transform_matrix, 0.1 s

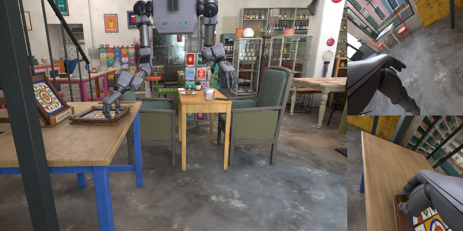R 502 -281 834, 0 0 -100, 81 -59 0, 19, tips 14 29 124, 22 62 125, 5 64 125, -12 43 56, -28 40 51. L 280 320 983, 0 0 -100, -86 -50 0, 96, tips 15 12 123, 26 -105 124, 5 -106 125, -16 -106 122, -40 -102 103. Base. Camera 1601 232 1162, -95 -15 -27, -16 99 -1
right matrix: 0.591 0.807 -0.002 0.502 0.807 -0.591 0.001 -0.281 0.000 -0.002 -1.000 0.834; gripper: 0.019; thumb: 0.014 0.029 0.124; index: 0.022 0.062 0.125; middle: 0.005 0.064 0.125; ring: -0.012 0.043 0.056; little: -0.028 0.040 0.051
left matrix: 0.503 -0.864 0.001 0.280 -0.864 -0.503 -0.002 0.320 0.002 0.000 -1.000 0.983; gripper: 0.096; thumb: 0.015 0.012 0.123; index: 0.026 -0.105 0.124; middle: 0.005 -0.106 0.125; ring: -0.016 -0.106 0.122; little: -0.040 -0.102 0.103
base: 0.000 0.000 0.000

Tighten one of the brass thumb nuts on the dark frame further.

right matrix: 0.646 0.763 -0.002 0.501 0.763 -0.646 0.002 -0.282 0.000 -0.002 -1.000 0.834; gripper: 0.004; thumb: 0.023 0.059 0.112; index: 0.021 0.049 0.121; middle: 0.005 0.048 0.118; little: -0.027 0.040 0.051
left matrix: 0.503 -0.864 0.000 0.280 -0.864 -0.503 -0.002 0.320 0.002 0.001 -1.000 0.983
